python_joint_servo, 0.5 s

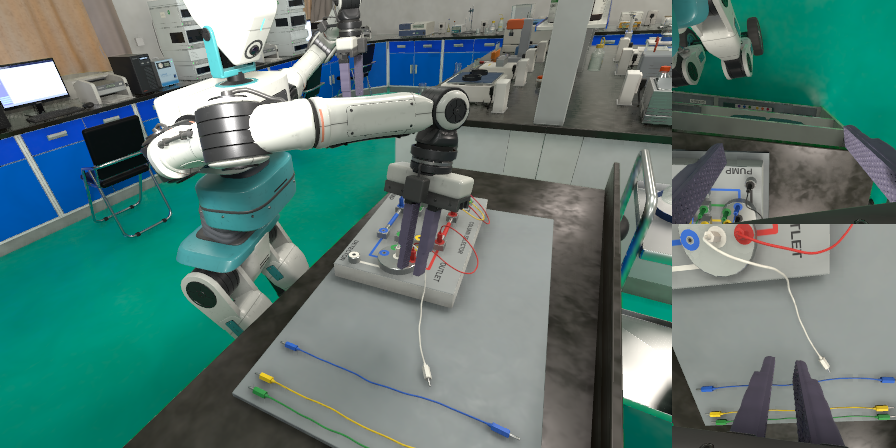R joints 112 32 -112 74 -76 100 -28, 524 -278 161, -11 -24 -96, 91 -40 -1, 21. L joints 158 73 -112 123 -49 115 -124, 261 320 305, 0 0 -100, 0 100 0, 128. Torso joints 304. Base. Camera 583 -778 558, -31 79 -52, 95 31 -8
right.servo_j([1.956, 0.553, -1.952, 1.299, -1.329, 1.740, -0.491])
right.gripper.move(0.021)
left.servo_j([2.752, 1.273, -1.950, 2.149, -0.851, 2.005, -2.165])
left.gripper.move(0.128)
torso.move(0.304)
base.move(0.000, 0.000, 0.000)

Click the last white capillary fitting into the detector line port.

right.servo_j([1.960, 0.509, -2.146, 1.507, -1.702, 1.660, -0.861])
